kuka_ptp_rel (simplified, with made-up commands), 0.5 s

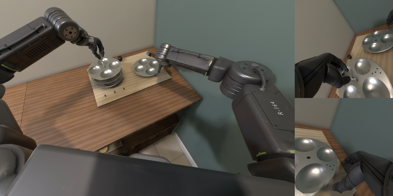R joints 83 12 -95 71 48 -72 97, 653 -9 50, 7 16 -98, 91 -41 0, 59, tips 13 4 105, 18 75 105, 3 76 105, -10 76 102, -23 77 91. L joints 82 66 -72 105 68 -71 37, 561 310 173, 0 0 -100, -100 5 0, 12, tips 13 -27 104, 19 -50 105, 5 -53 105, -9 -36 47, -18 -35 43. Torso joints 665. Base. Camera 124 11 502, 55 7 -83, 13 -99 0

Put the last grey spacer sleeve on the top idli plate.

R: GRIP(59.3)
L: PTP_REL {A1 -1.15, A2 0.29, A3 -0.37, A4 0.42, A5 -0.88, A6 1.19, A7 0.52}
L: GRIP(0.0)
